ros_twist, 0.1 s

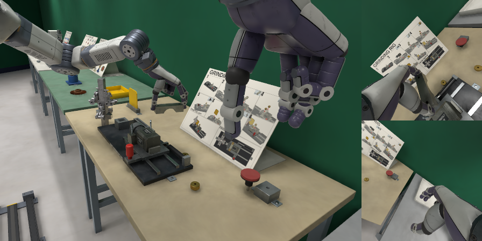R 501 -328 366, 0 0 -100, 98 17 0, 71, tips 15 4 124, 23 90 126, 6 90 125, -10 41 66, -22 39 59. L 557 220 192, 0 -1 -100, -100 2 0, 91, tips 16 6 124, 23 -100 125, 6 -100 125, -10 -43 56, -22 -42 51. Base. Camera 328 -535 466, 32 87 -38, 94 -33 4

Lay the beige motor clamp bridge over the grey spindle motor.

right_twist: {linear: {x: 0.000, y: 0.000, z: 0.000}, angular: {x: 0.00, y: 0.00, z: 0.00}}
right_gripper: {position: 0.071}
right_thumb: {thumb_x: 0.000, thumb_y: 0.000, thumb_z: 0.000}
right_index: {index_x: 0.000, index_y: 0.000, index_z: 0.000}
right_middle: {middle_x: 0.000, middle_y: 0.000, middle_z: 0.000}
right_ring: {ring_x: 0.000, ring_y: 0.000, ring_z: 0.000}
right_little: {little_x: 0.000, little_y: 0.000, little_z: 0.000}
left_twist: {linear: {x: -0.182, y: 0.134, z: -0.055}, angular: {x: 0.03, y: -0.02, z: 0.60}}
left_gripper: {position: 0.076}
left_thumb: {thumb_x: 0.000, thumb_y: 0.000, thumb_z: 0.000}
left_index: {index_x: 0.000, index_y: 0.000, index_z: 0.000}
left_middle: {middle_x: 0.000, middle_y: 0.000, middle_z: 0.000}
left_ring: {ring_x: 0.000, ring_y: 0.000, ring_z: 0.000}
left_little: {little_x: 0.000, little_y: 0.000, little_z: 0.000}
cmd_vel: {linear: {x: 0.000, y: 0.000}, angular: {z: 0.00}}
